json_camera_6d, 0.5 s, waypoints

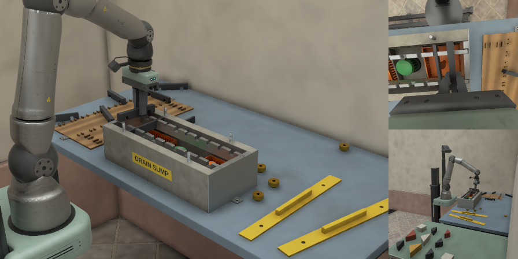R -158 -58 1674, -3 93 37, -70 -29 65, 14. Base. Camera 777, -2 -91 -42
{"arm": {"position": [-0.158, -0.058, 1.674], "rotation": [-0.709, 0.241, -0.662, -0.704, -0.286, 0.650], "gripper": 0.014}, "base": [0.000, 0.000, 0.000]}

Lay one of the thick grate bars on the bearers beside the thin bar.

{"arm": {"position": [-0.158, -0.052, 1.678], "rotation": [-0.699, 0.245, -0.671, -0.714, -0.280, 0.641], "gripper": 0.000}, "base": [0.000, 0.000, 0.000]}
